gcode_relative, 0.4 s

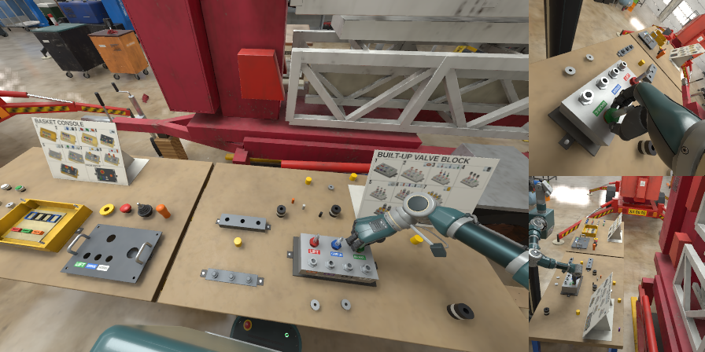R 402 -264 90, -2 0 -100, -31 95 1, 20, tips 11 28 124, 24 65 125, 5 61 123, -10 40 60, -21 39 54. Base. Camera 132 9 699, 64 13 -76, 19 -98 0

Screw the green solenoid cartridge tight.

G91 G1 X-0.4 Y-1.7 Z0.3 A-0.1 B0.4 C-41.3 S5.2
M100 (thumb) 0.0 -7.8 4.0
M100 (index) 0.7 3.3 2.1
M100 (middle) 0.3 3.0 1.9
M100 (ring) 0.1 0.9 -1.0
M100 (little) -0.7 1.1 -2.1
